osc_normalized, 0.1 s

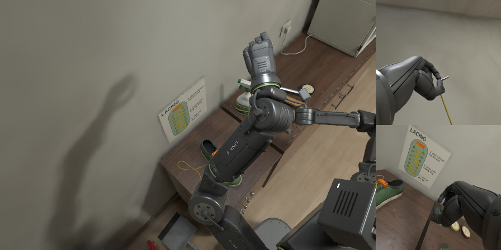R 527 -237 252, 23 25 -94, 95 15 28, 6, tips 14 26 90, 15 53 91, 5 36 62, -8 33 55, -18 33 50. L 497 -76 844, 65 -63 -43, -49 8 -87, 0, tips 15 -32 91, 16 -43 92, 5 -37 57, -8 -34 51, -18 -34 45. Base. Camera 193 322 1295, 46 -22 -86, -59 -80 -10

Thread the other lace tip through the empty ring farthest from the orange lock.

[0.000, 0.000, 0.000, 0.000, 0.000, 0.000, 0.83, 0.000, 0.000, 0.000, 0.000, 0.000, 0.000, 0.000, 0.000, 0.000, 0.000, 0.000, 0.000, 0.000, 0.000, 0.000, 0.000, 0.000, 0.000, 0.000, 0.000, 0.000, 1.00, 0.000, 0.000, 0.000, 0.000, 0.000, 0.000, 0.000, 0.000, 0.000, 0.000, 0.000, 0.000, 0.000, 0.000, 0.000, 0.000, 0.000, 0.000]
